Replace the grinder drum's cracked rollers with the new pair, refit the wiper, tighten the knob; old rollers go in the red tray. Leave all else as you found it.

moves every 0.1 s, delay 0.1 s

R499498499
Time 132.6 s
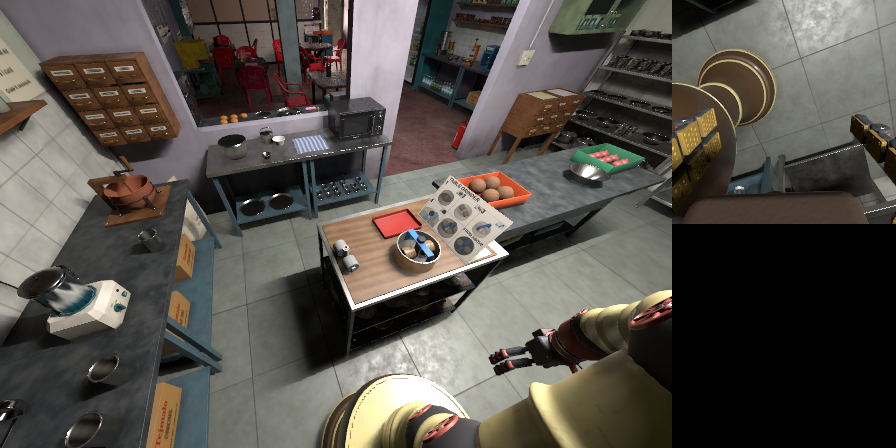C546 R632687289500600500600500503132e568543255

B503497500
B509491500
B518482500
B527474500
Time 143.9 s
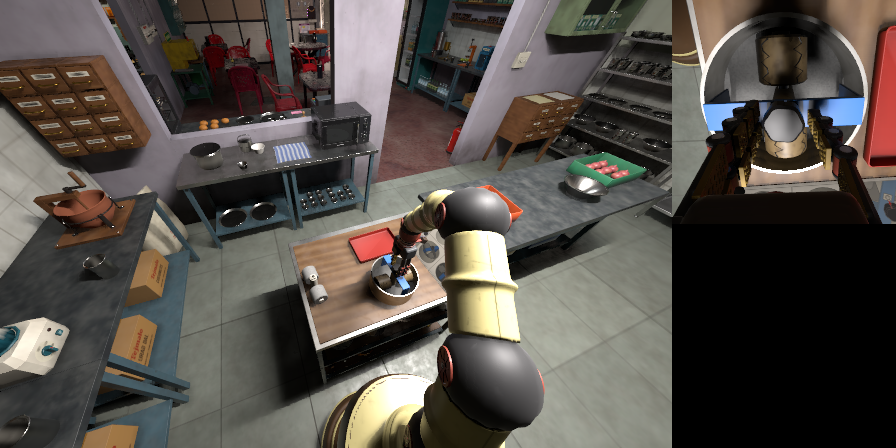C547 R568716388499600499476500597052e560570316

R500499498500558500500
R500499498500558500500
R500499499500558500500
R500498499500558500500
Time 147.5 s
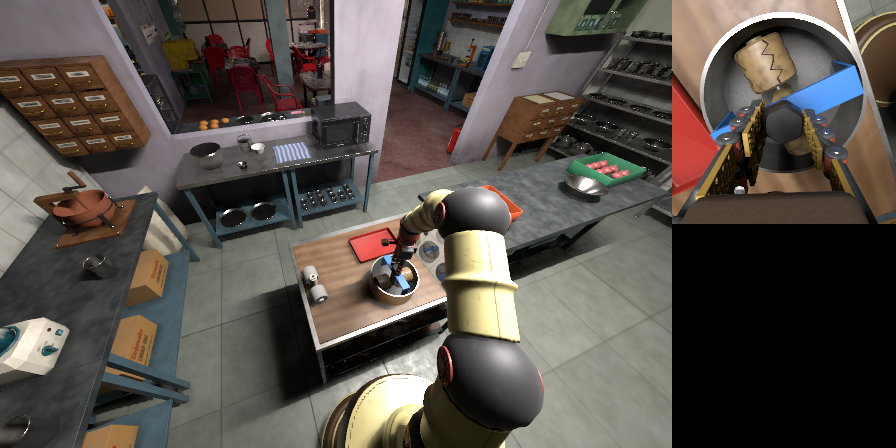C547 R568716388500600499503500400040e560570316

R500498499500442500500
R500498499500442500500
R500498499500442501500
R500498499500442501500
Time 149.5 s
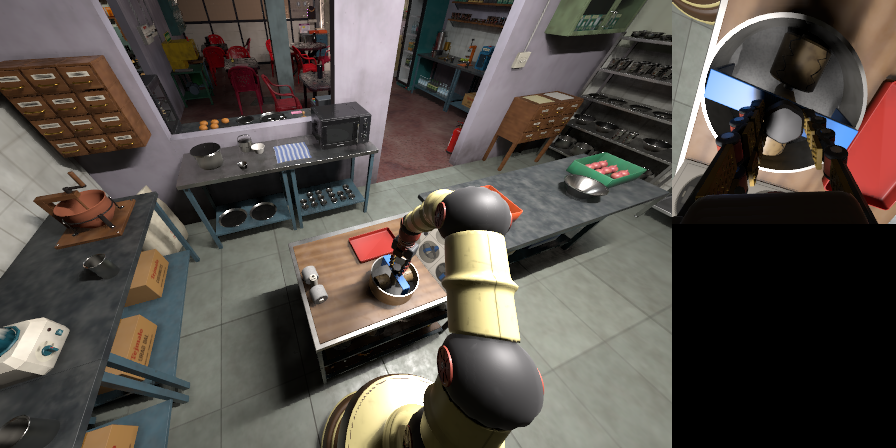C547 R568716388499600500424500565042e560569316

hold
R500499499500501500500
R501499499500506500500
R501499498500515500500
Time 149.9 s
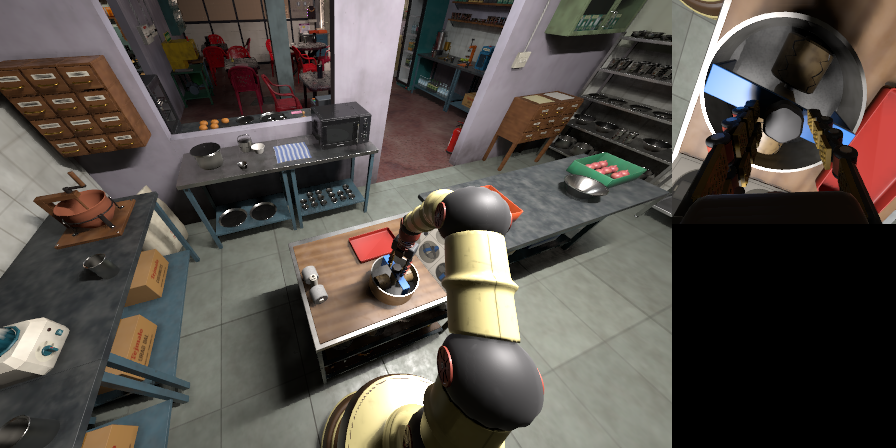C547 R568716388499600500424500565052e560569316

R500498498500532500500
R500498499500548500500
R500498499500557500500
R500499499500558500500
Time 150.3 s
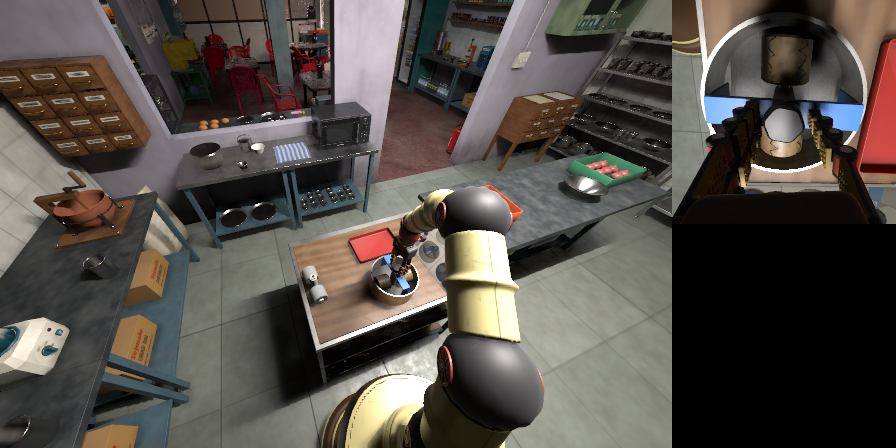C547 R569716388499600500466500594052e560569316

R500499499500558500500
R500498499500558500500
R500498499500558500500
R500498499500558500500
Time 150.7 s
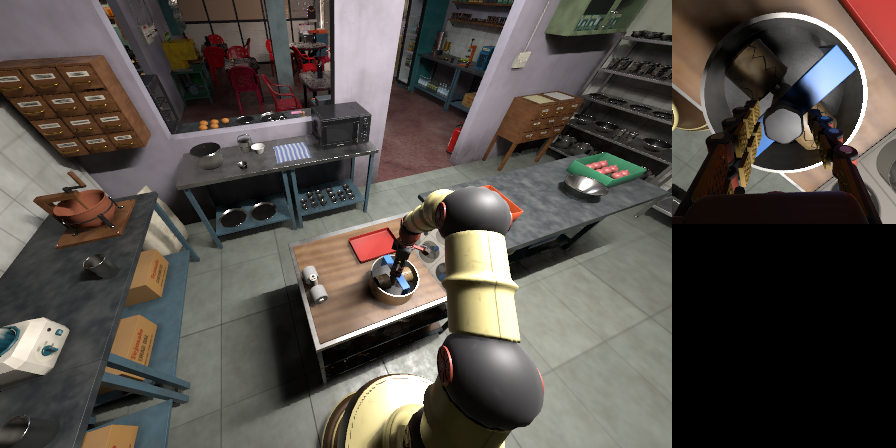C547 R568716388499600500548500588052e560569316

R500499499500558500500
R501498499500558500500
R501498499500558500500
R500498498500558500500
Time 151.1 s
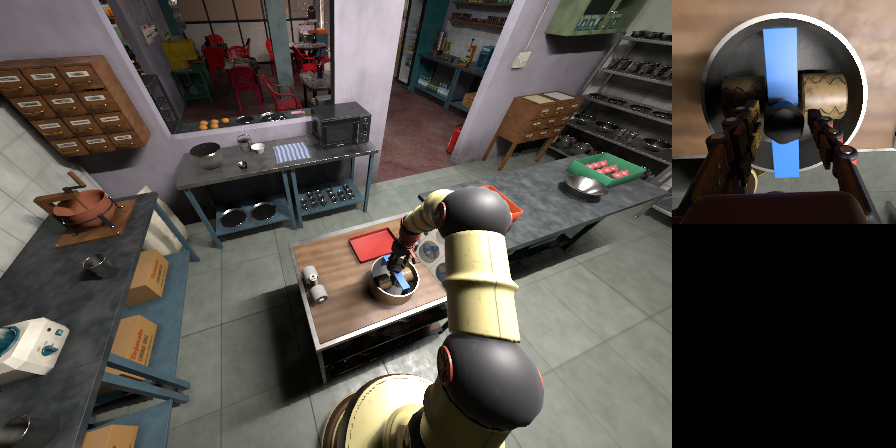C547 R569716388499600500597501524052e560569316

R500499498500558500500
R500499499500558500500
R500498499500558500500
R500498499500558500500
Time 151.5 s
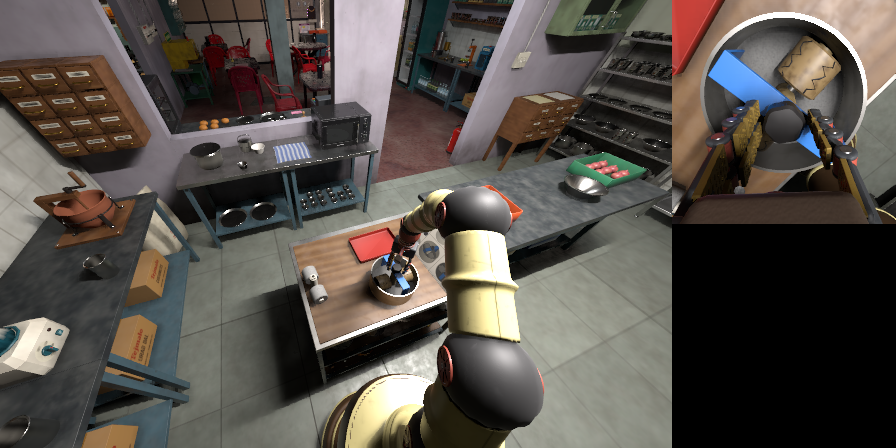C547 R569716388500600500583500444052e560569316

R500498499500558500500
R500499499500558500500
R500498499500558500500
R500498499500558500500
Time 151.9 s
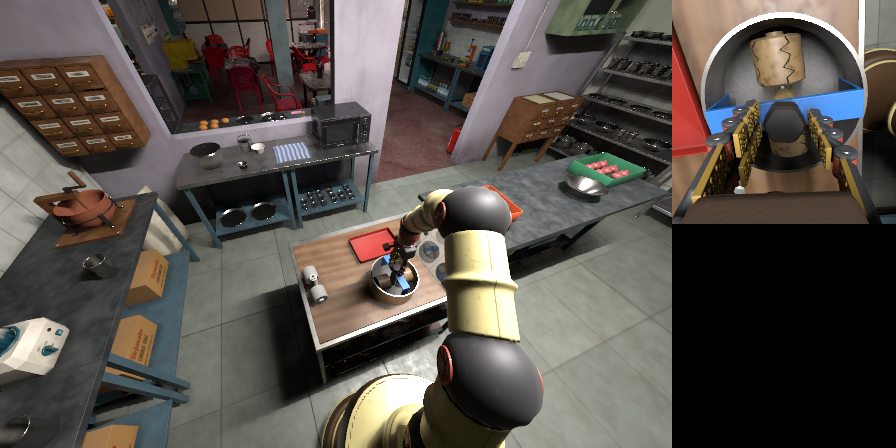C547 R568716388500600500514500401052e560569316

R500498499500558500500
R500499498500558500500
R500499498500558500500
R500498499500555500460
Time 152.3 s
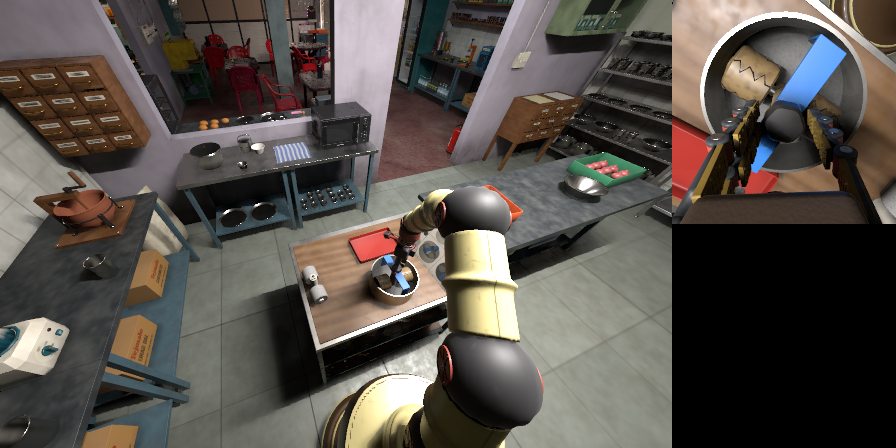C547 R568716388499600499436499423052e560569317

R500498499500541500460
R501498499500524499460
R501499499500511499500
hold
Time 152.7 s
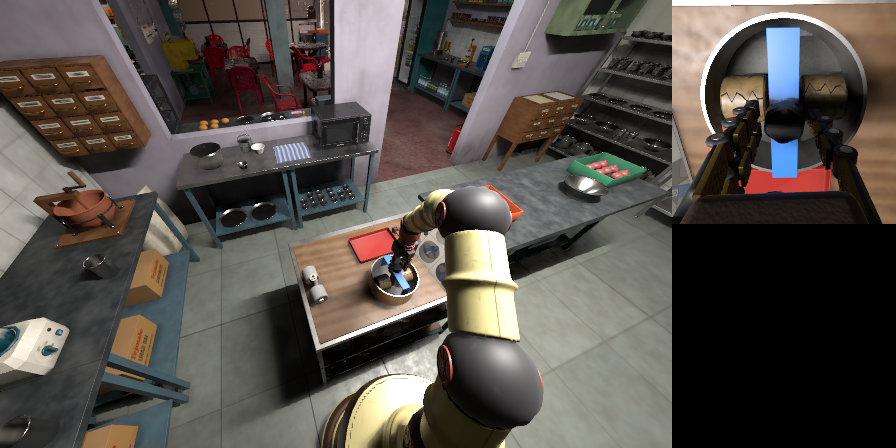C547 R569716388500600499406500466052e560569317

hold
hold
hold
hold
R500498499500500500460
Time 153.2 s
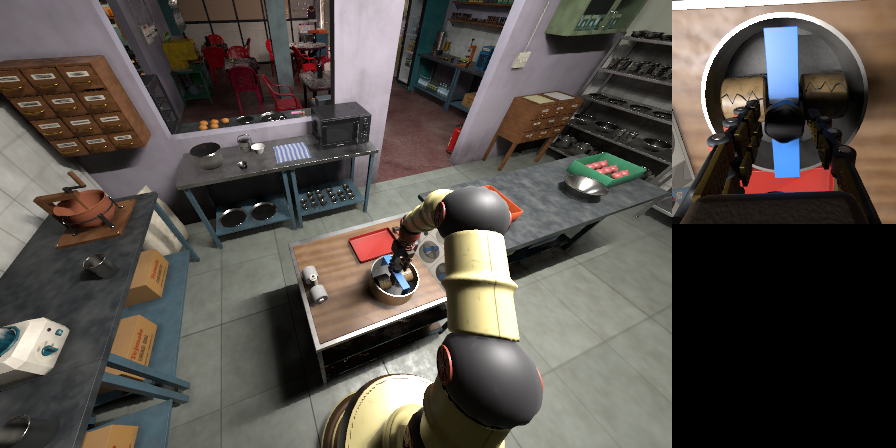C547 R569716388500600499406500466047e560569317

R501498499501500500460
R501498499501500500490
R501498499500500500490
R501498499500500500490
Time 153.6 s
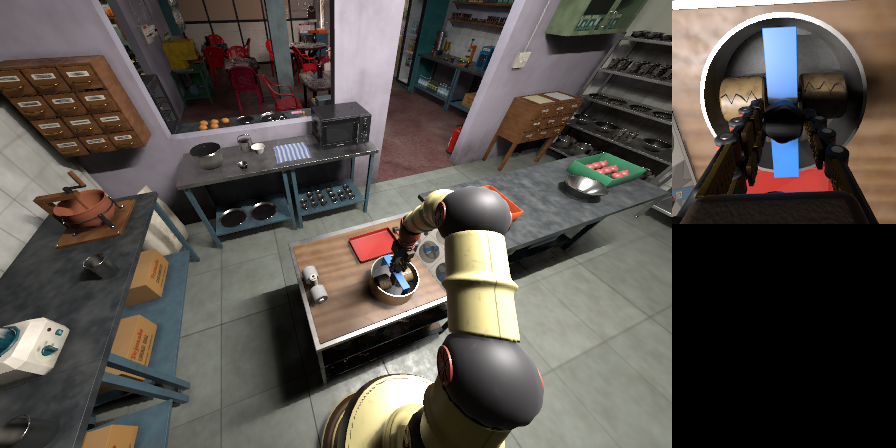C547 R569716388500600500406499466041e560569316

R501498499500487500500
R501498499500465500500
R501498499500448500500
R501498499500442500500
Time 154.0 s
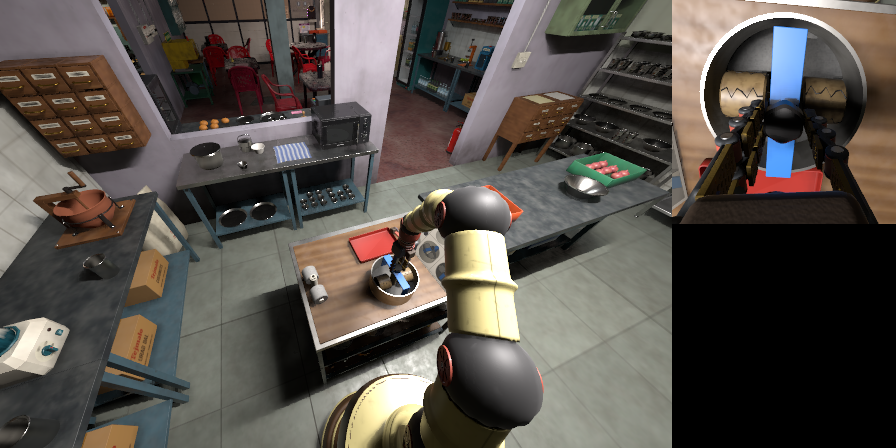C547 R569716388500600500415499447041e560569316

R501498499500442501500
R501498499500442501500
R501498500500441500500
R501498500500441500500
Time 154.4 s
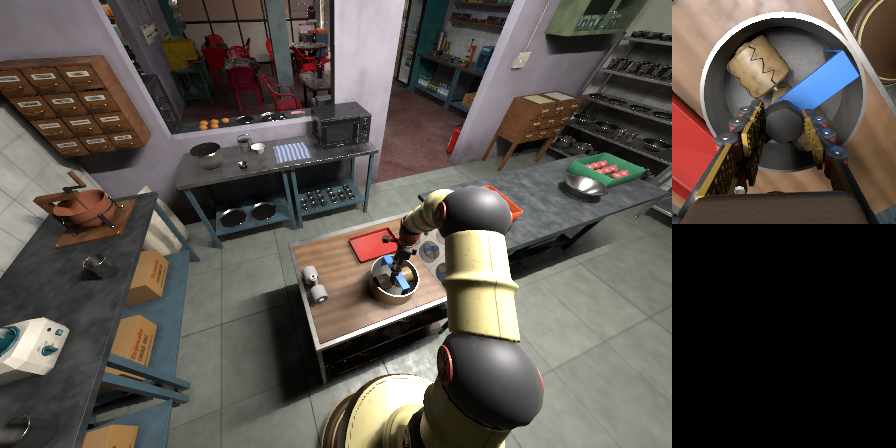C547 R569716388499600500482500402041e560569316

R500498500500442500500
R500498500500442500500
R500498500500441500500
R500498500500441500500
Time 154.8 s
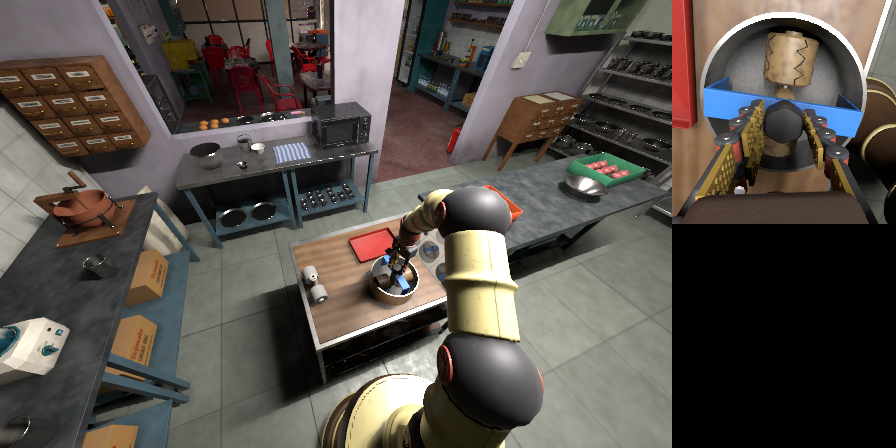C547 R568716388500600500561500421041e560569317

R500498500500442500500
R500498499500442500500
R500498499500442500500
R500498499500442500500
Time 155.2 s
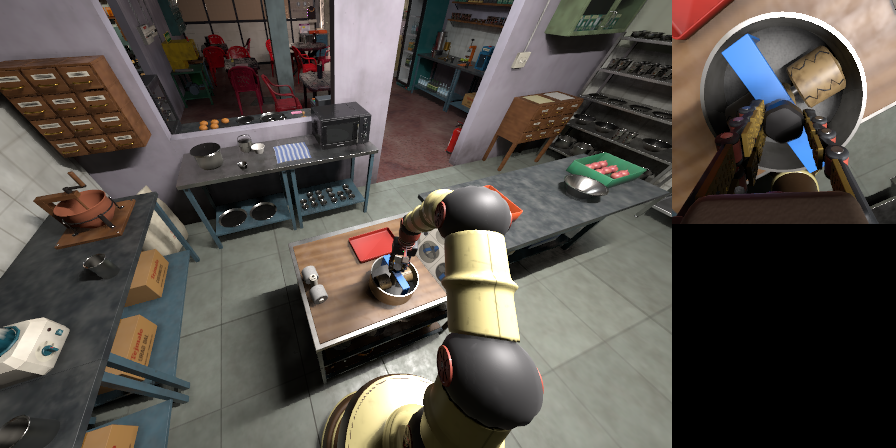C547 R569716388500600500600500492041e560569317

R500498499500442500500
R500498499500441500500
R500498499500441500500
R500498499500442500500
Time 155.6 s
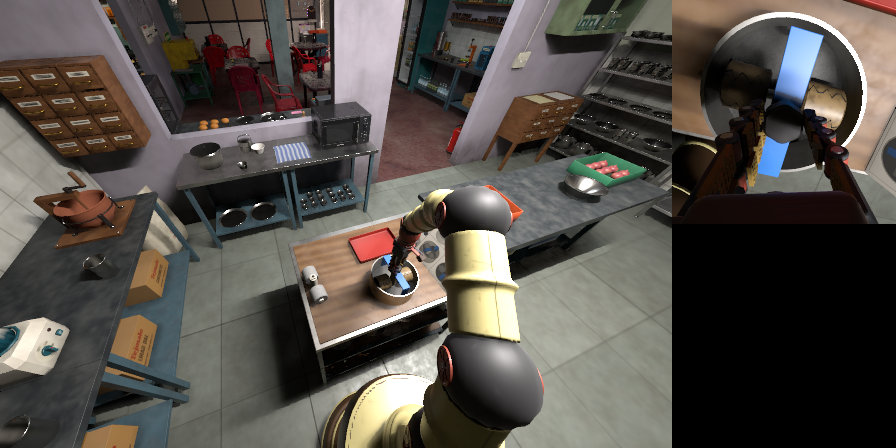C547 R569715388500600500572500569041e560569316

R500498499500442500500
R500498499500442500500
R500498499499442500500
R500498499499442500500
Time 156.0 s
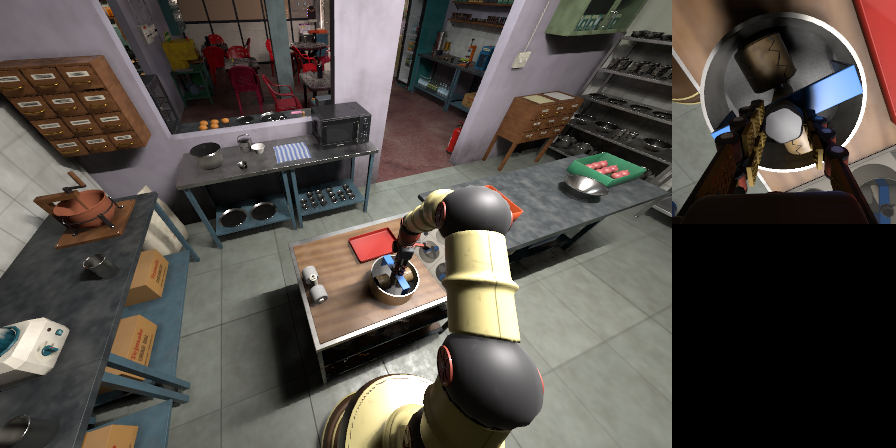C547 R569715388500600500497500600041e560569316

R500498499500448500514
R500498499500458500511
R500498499499473500500
R500498499499487500500
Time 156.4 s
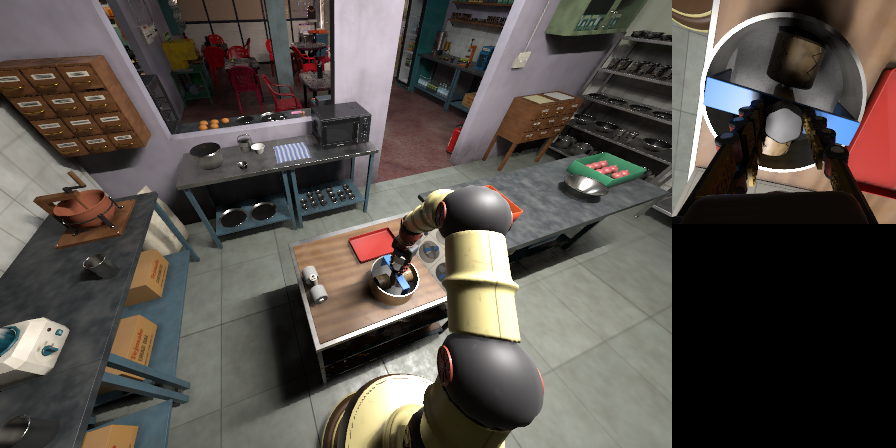C547 R568715388499600500431499573041e560569316

R501498499500497500500
hold
R500499498500504500500
R500499498500509500500
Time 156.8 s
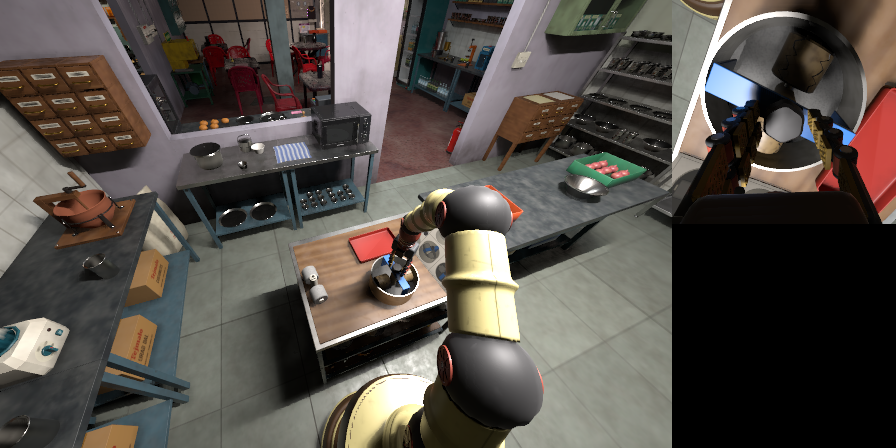C547 R569715388499600500423500564052e560569316

R500498499500522500500
R500498499500539500500
R500498499500551500500
R500499499500555500500
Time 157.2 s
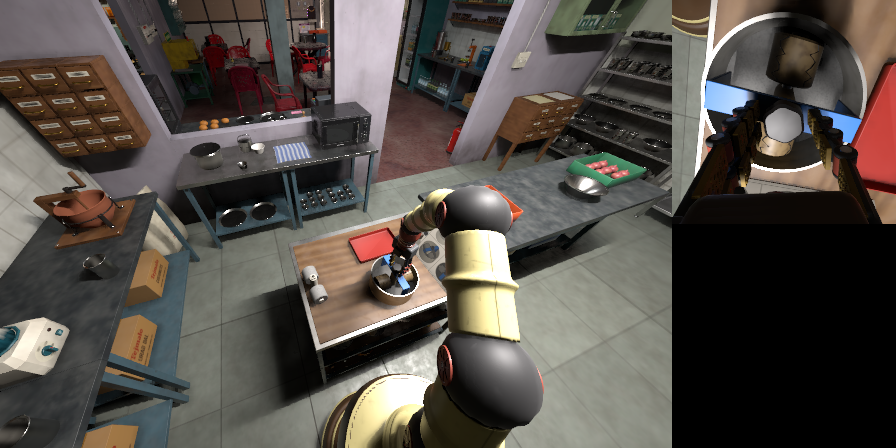C547 R568715388499600500456500590052e560569316

R500498499500555499500
R500498499500555499500
R500498499500555500500
R500499499500555500500
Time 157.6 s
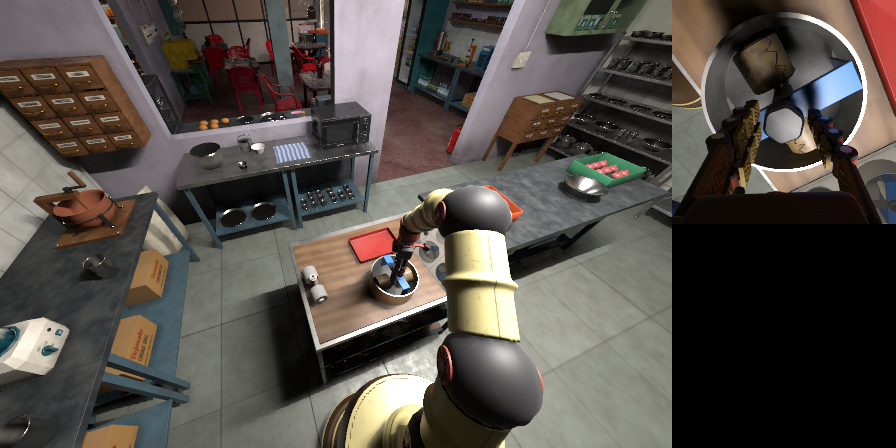C547 R568715388500600500523500597052e560569316

R501499499500555500500
R500498499500555500500
R500498499500555500500
R500498499500555500500
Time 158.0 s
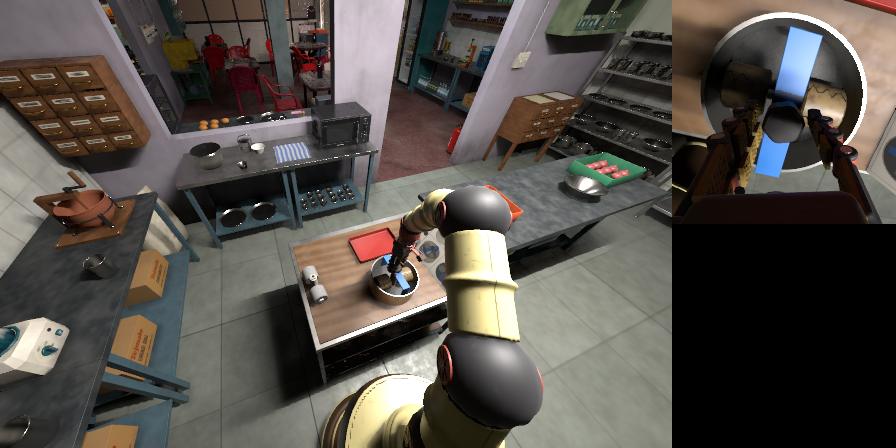C547 R568715388500600500586501552052e560569316

R500499498500555500500
R501498498500555500500
R501498499500555500500
R500498499500555500500
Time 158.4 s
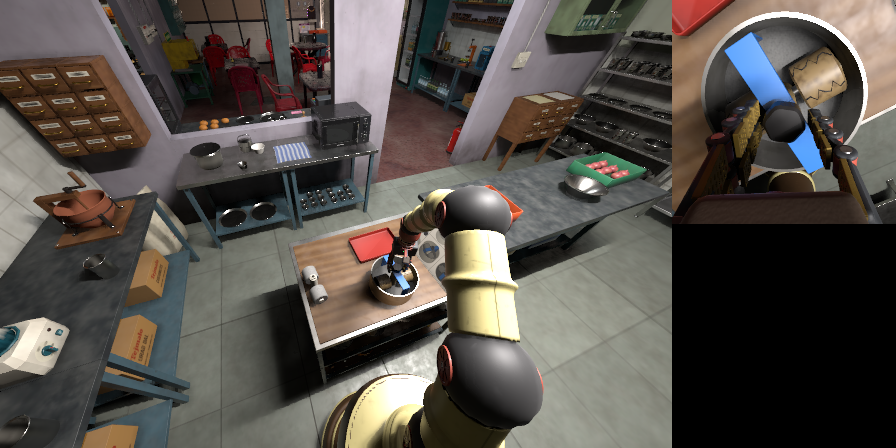C547 R568715388499600500597500475052e560569316

R500499499500555500500
R500499499500555500500
R500498499500555500500
R500498499500555500500
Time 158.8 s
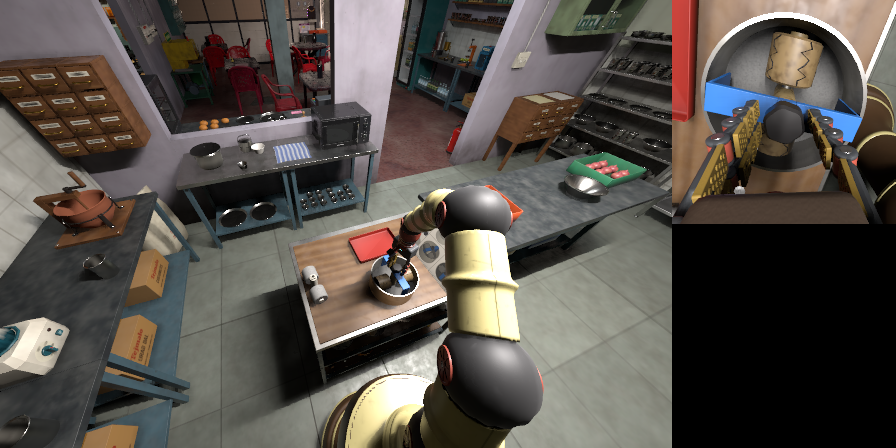C547 R569715388499600500550500414052e560569317

R500498499500555500500
R500498499500555499500
R500498499500555499500
R500499499500555500500
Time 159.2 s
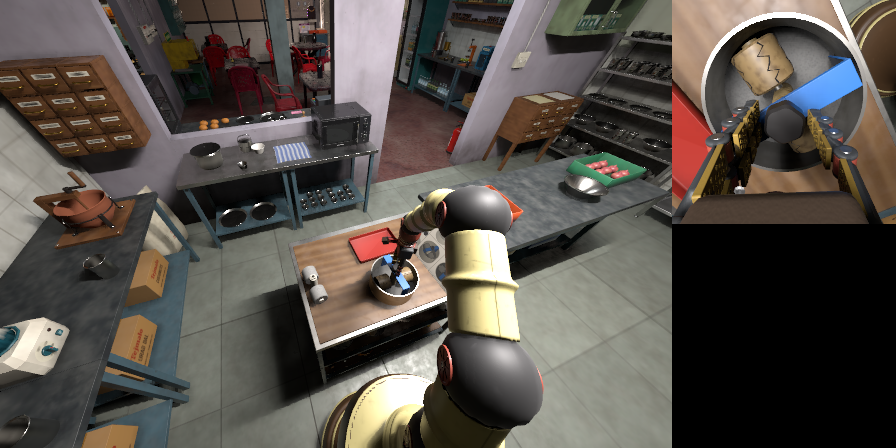C547 R569715388500600500474499404052e560569317

R500499499500555500500
R500498498500555500500
R500498499500547500460
R500498499500532500460
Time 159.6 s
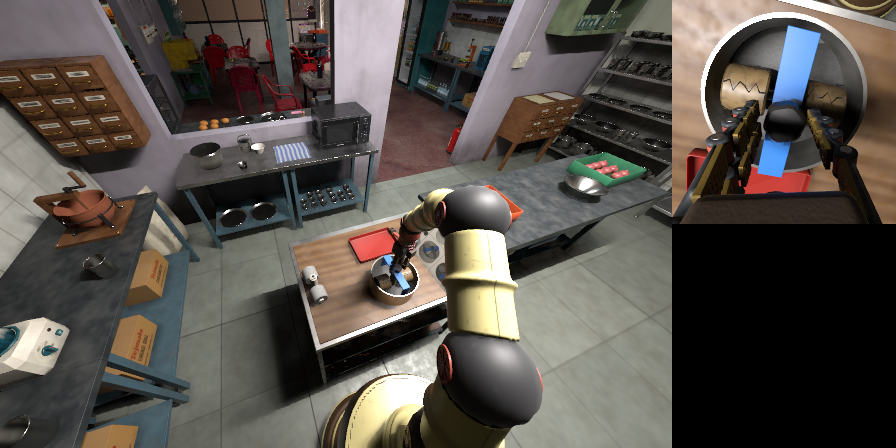C547 R568715388499600499413499451052e560569317

R500499499500516500460
R500499499501506500500
hold
hold
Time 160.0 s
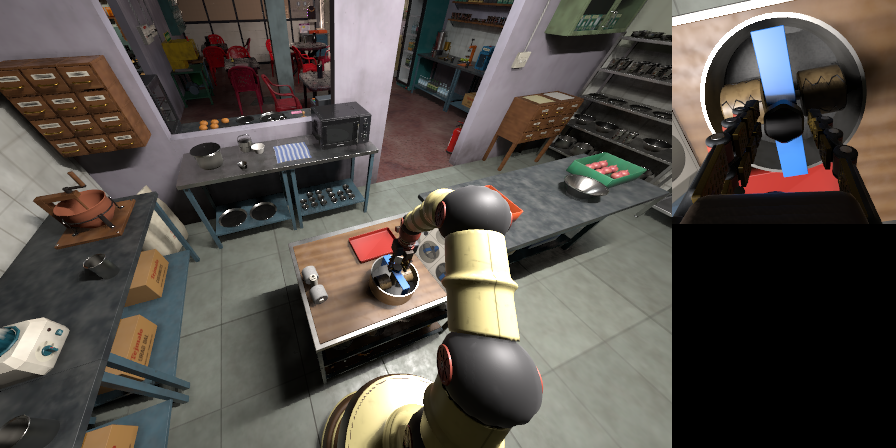C547 R568715388499600500402499480052e560569317

hold
hold
R500498499500500500460
R501498499500500499460
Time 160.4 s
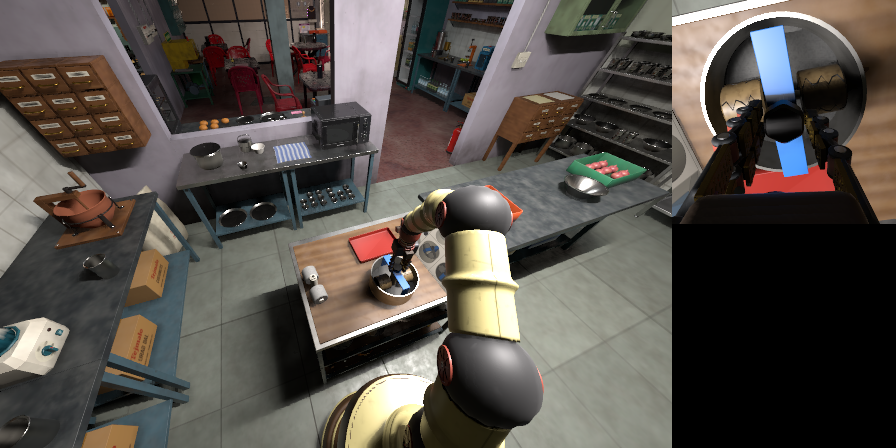C547 R568715388499600500402499480042e560569316

R501498499500500500490
R501498499500500500490
R501498499500500500490
hold
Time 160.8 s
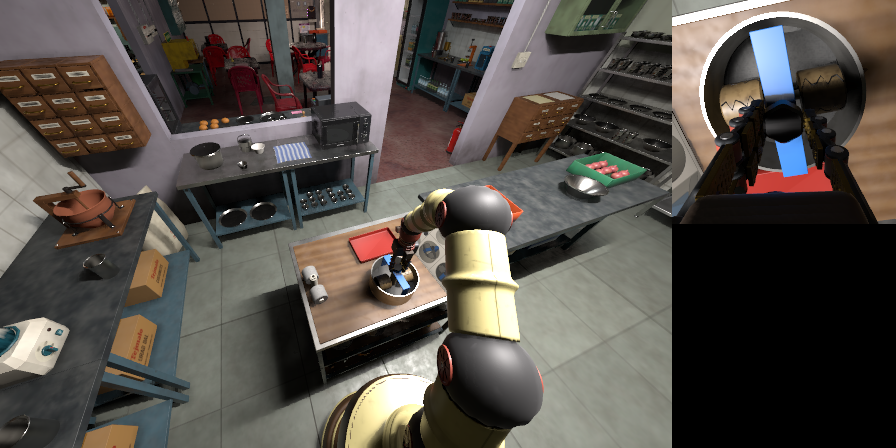C547 R568715388499600500402499480041e560569316

R501498499500487499500
R501498499500465500500
R501498499500448500500
R501498499500443500500
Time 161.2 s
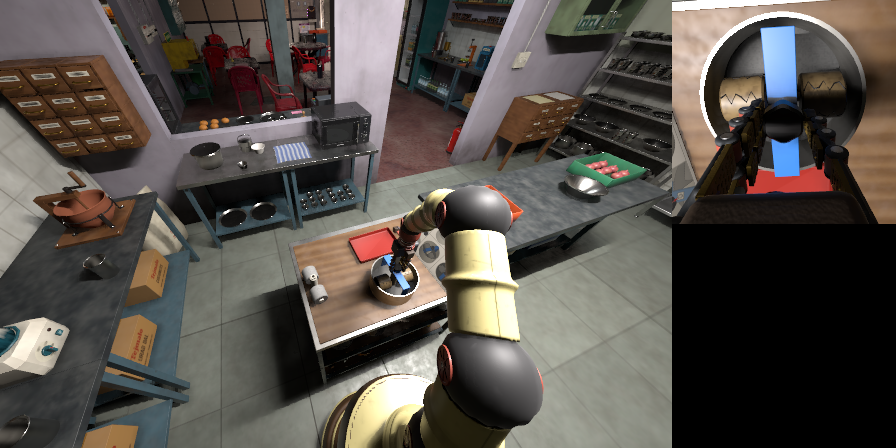C547 R568715388499600500409499459041e560569317

R501498499500442500500
R501498499500442500500
R501498499500441500500
R501498500500441500500
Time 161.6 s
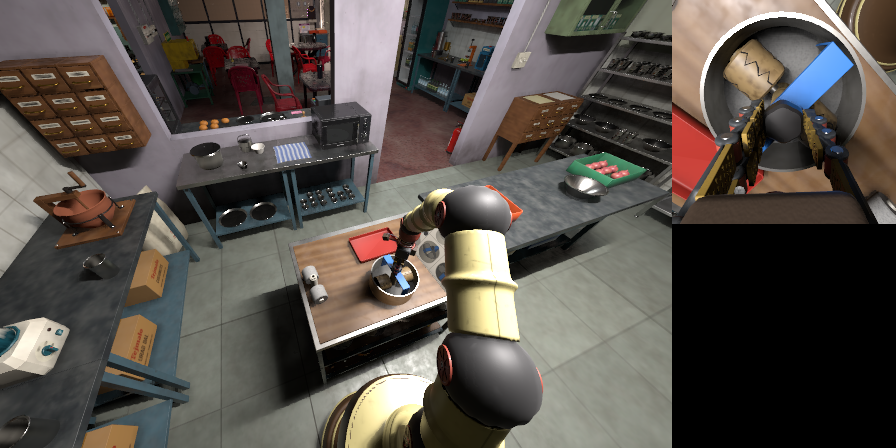C547 R568715388500600499468499405041e560569317

R501498500500442500500
R501498500500442501500
R501498500500442501500
R501498500500442500500
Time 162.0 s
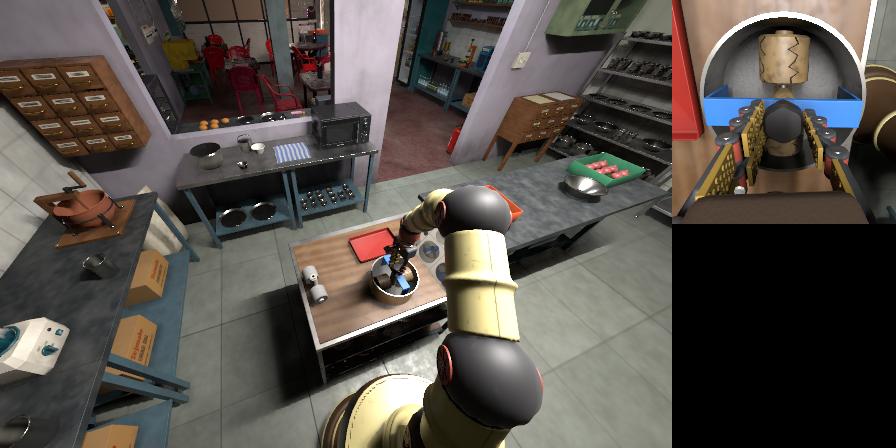C547 R569715388500600499549500413041e560569317

R500498500501442500500
R500498500501441500500
R500498500500441500500
R500498500500442501500
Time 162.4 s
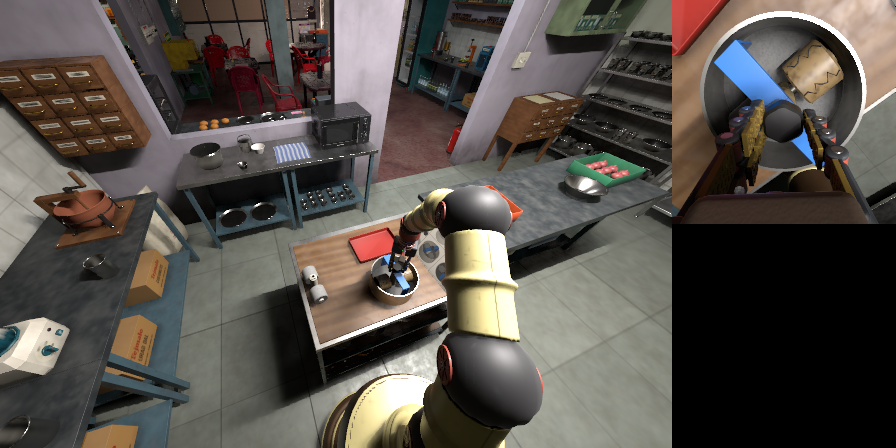C547 R569715388500600499598500478041e560569317

R500498500500442501500
R500498500500442501500
R499498499500442501500
R499498499500442501500
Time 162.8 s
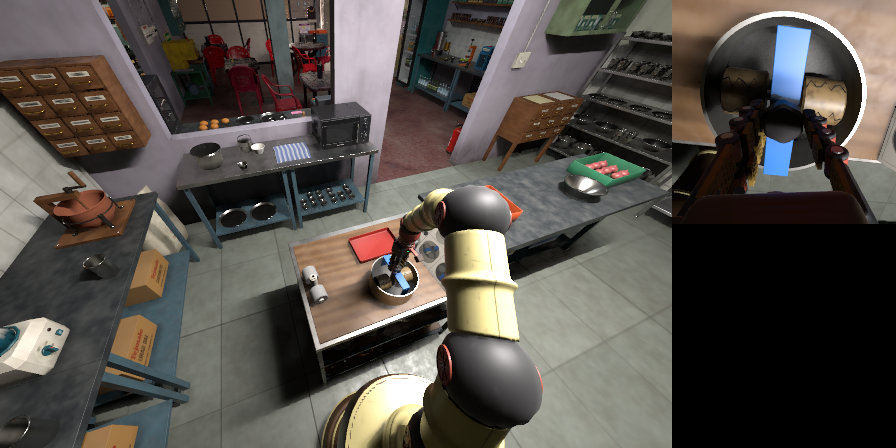C547 R569715388500600499582500558041e560569317

R499498499500442501500
R500498499500442501500
R500498499500441501500
R500498499499441501500
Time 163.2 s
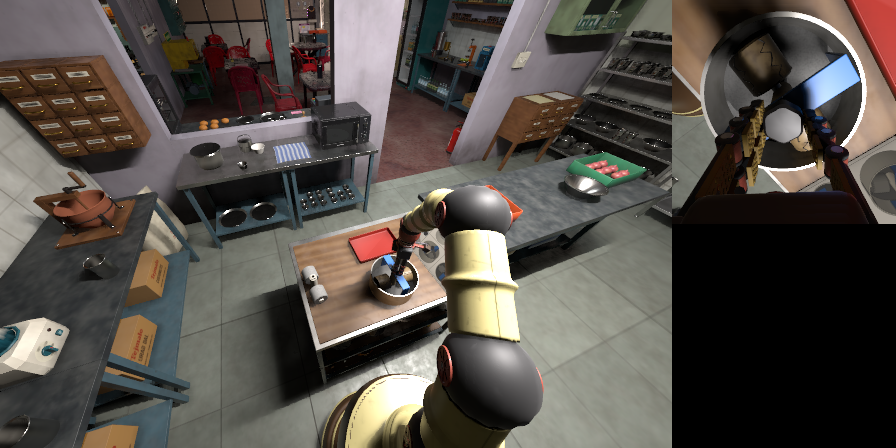C547 R568715388500600500512500599041e560569316

R500498498499448500515
R500498498500459500511
R500498498500473500500
R500498498499487500500
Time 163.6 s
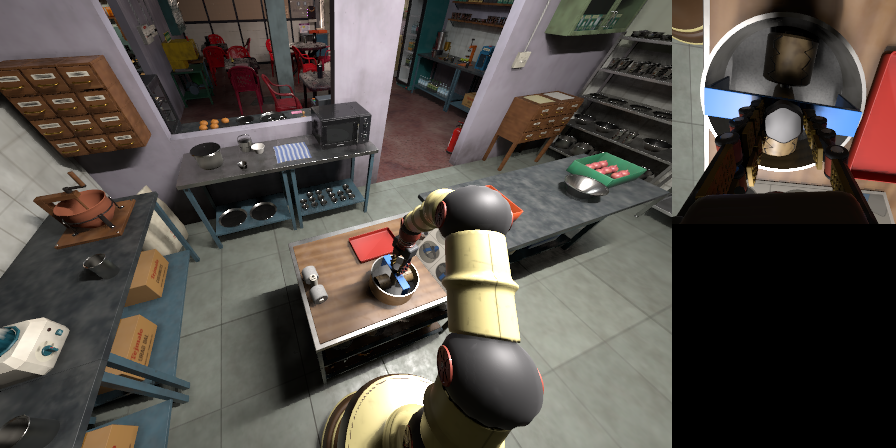C547 R569715388499600500443499582041e560569316

hold
hold
R500498499500504500500
R500499500500509500500
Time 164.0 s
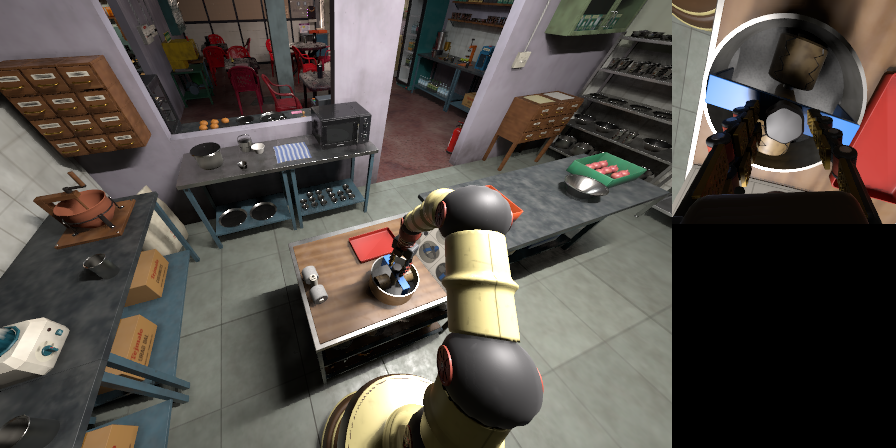C547 R568715388499600499433500575052e560569316

R500499500500523500500
R500499499500541500500
R500498498500553500500
R501498498500557499500
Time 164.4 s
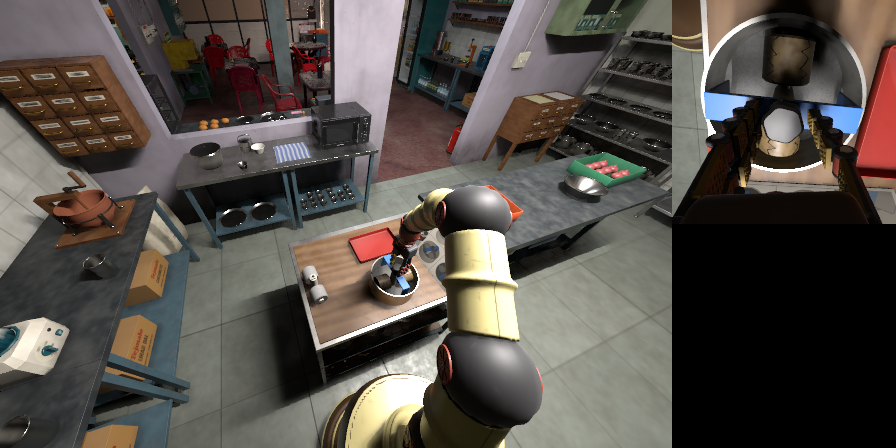C547 R568715388499600499461500592052e560569317

R501498499500558499500
R500498499500558500500
R500498499500558500500
R500498499500558500500
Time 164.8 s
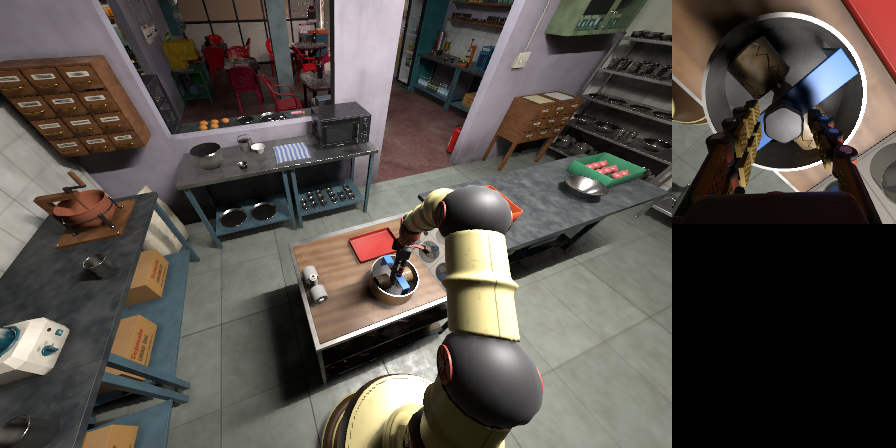C547 R569715388499600499541501591052e560569316

R500499499500558499500
R500499499500558499500
R500499499500558500500
R500498499500558500500
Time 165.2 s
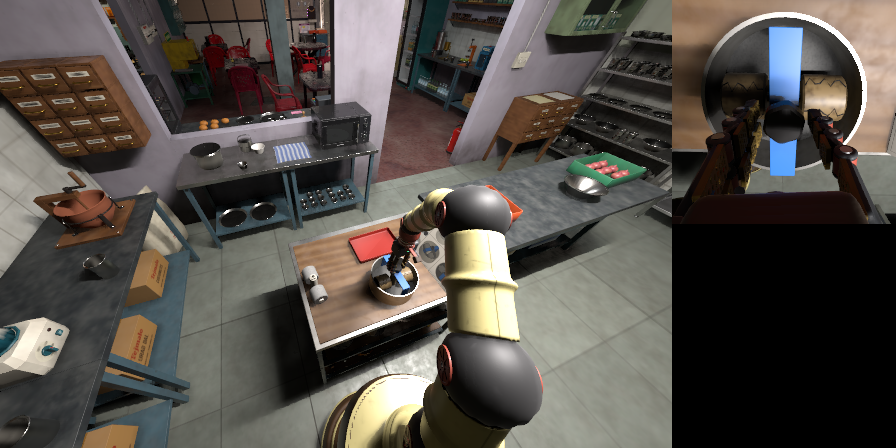C547 R568715388500600499595500530052e560569317

R501498499500558500500
R500498499500558500500
R500498499500558500500
R500498498500558500500
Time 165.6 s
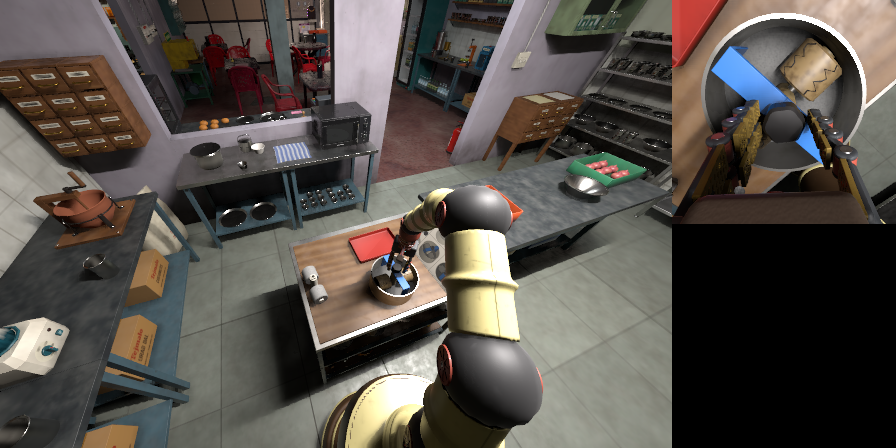C547 R568715388499600499581500441052e560569317

R500498499500558500500
R500499499500558500500
R500499499500558499500
R500499498500558499500
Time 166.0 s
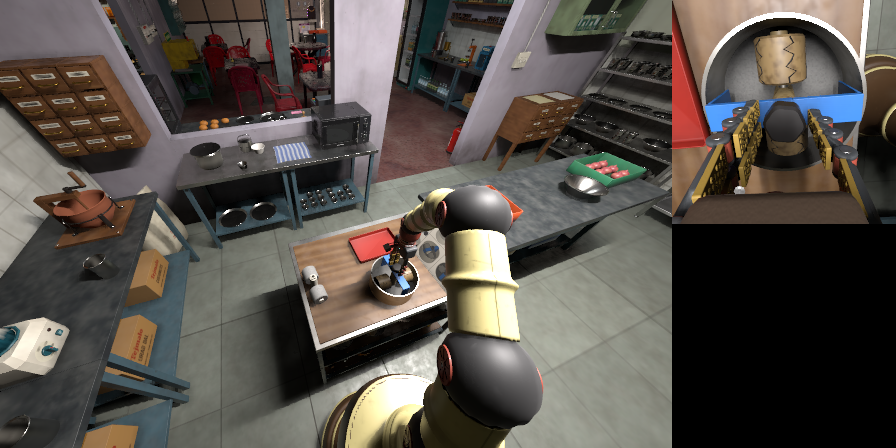C547 R568715388499600499520500402052e560569317

R500498498500558500500
R500498499501558500500
R501498499500558500500
R500498499500558500500
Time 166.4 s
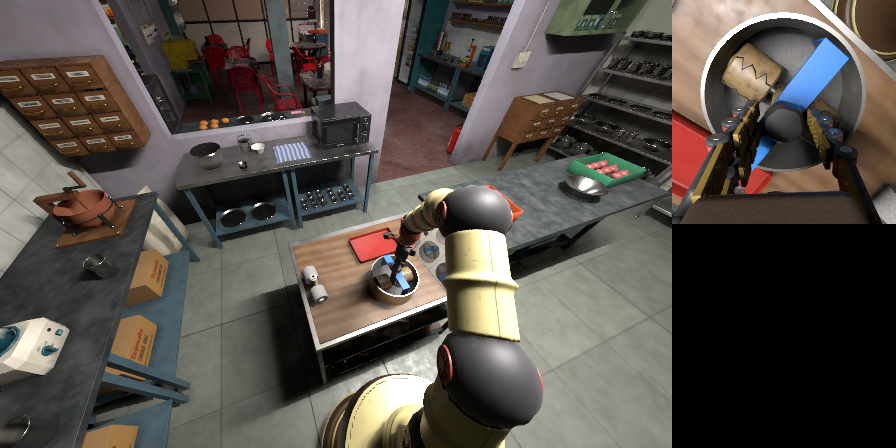C547 R569715388499600500441499419052e560569316

R500498499500549500460
R500499499500533499460
R500499499500517500460
R500498499500506500500
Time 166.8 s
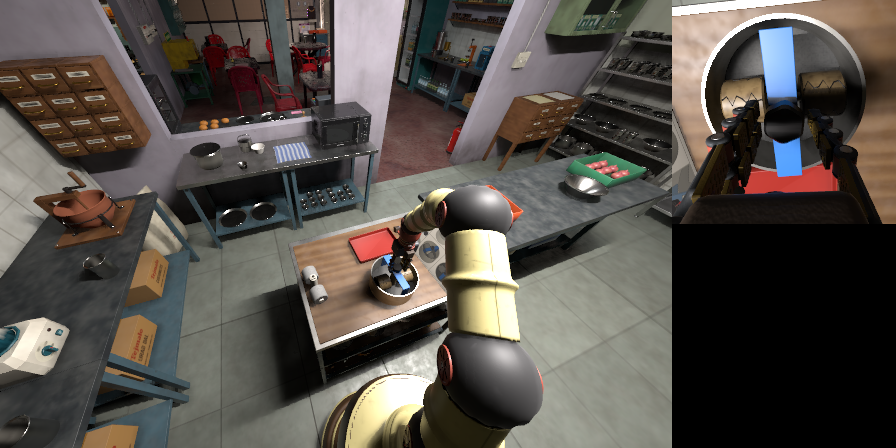C547 R569715388500600499403499477052e560569317

R500498499500501500460
R500498499500500500460
R500498499501500500490
R500498499501500500490
